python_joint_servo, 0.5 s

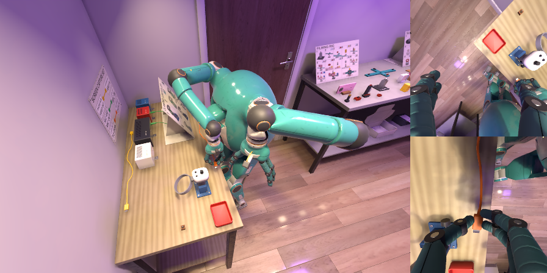R joints 128 3 -96 93 112 -61 -68, 246 188 71, -1 1 -100, -100 8 1, 10, tips 0 -16 145, 12 11 146, -12 12 146. L joints 106 130 -68 126 -59 106 -33, 225 440 295, 0 0 -100, 53 -85 0, 126, tips 0 75 145, 12 -74 147, -12 -74 147. Torso joints 471. Base. Camera 494 736 837, -25 -68 -69, -91 41 -7
right.servo_j([2.231, 0.049, -1.670, 1.616, 1.948, -1.058, -1.181])
right.gripper.move(0.010)
right.move_thumb(0.000, -0.016, 0.145)
right.move_index(0.012, 0.011, 0.146)
right.move_middle(-0.012, 0.012, 0.146)
left.servo_j([1.852, 2.266, -1.190, 2.195, -1.021, 1.856, -0.582])
left.gripper.move(0.126)
left.move_thumb(0.000, 0.075, 0.145)
left.move_index(0.012, -0.074, 0.147)
left.move_middle(-0.012, -0.074, 0.147)
torso.move(0.471)
base.move(0.000, 0.000, 0.000)

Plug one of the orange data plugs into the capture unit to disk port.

right.servo_j([2.338, 0.258, -1.526, 1.748, 1.990, -1.043, -1.131])
right.gripper.move(0.000)
right.move_thumb(0.000, -0.007, 0.141)
right.move_index(0.012, 0.004, 0.143)
right.move_middle(-0.012, 0.004, 0.143)
left.servo_j([1.853, 2.267, -1.189, 2.195, -1.021, 1.857, -0.582])
